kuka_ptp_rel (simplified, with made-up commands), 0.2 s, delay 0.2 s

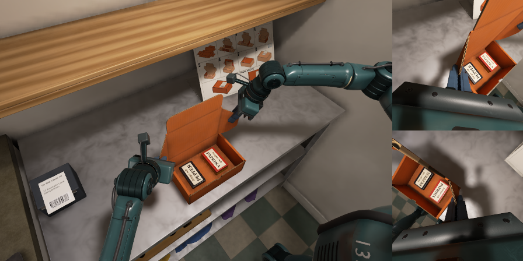R joints 93 40 -93 94 89 -67 8, 547 -127 170, 26 26 -93, 73 -69 1, 2. L joints 54 50 -52 105 73 -58 -3, 549 151 158, 48 -53 -70, -74 -67 0, 3. Torso joints 441. Base. Camera 220 293 751, 48 -39 -79, -59 -81 4

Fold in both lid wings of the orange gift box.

R: PTP_REL {A1 0.77, A2 -3.86, A3 -0.72, A4 1.34, A5 -4.97, A6 -4.54, A7 21.58}
R: GRIP(0.4)
L: PTP_REL {A1 -0.19, A2 -7.02, A3 -2.24, A4 3.69, A5 -16.87, A6 -13.60, A7 20.28}
L: GRIP(5.9)
